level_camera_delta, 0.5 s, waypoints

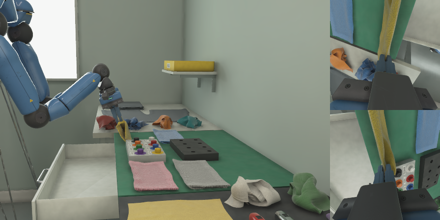R -202 272 1446, 33 94 6, 92 -34 17, 7. L -236 272 1622, 33 94 7, -92 34 -18, 5. Base. Camera 1181, 0 15 99, 100 -1 0

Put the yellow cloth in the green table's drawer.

R455465473502500488497 L456464473503500488495
